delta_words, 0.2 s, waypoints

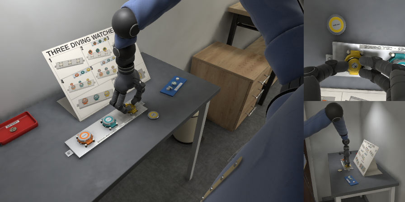R -93 596 662, 0 100 0, -68 0 -73, 21, tips 0 -24 159, 15 19 160, -15 21 160. Base. Camera 1511, 0 65 76, 100 0 0

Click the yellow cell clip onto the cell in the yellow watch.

R up 1 tipaway 0 close 3t500500499i500499500m500499500 B500500500
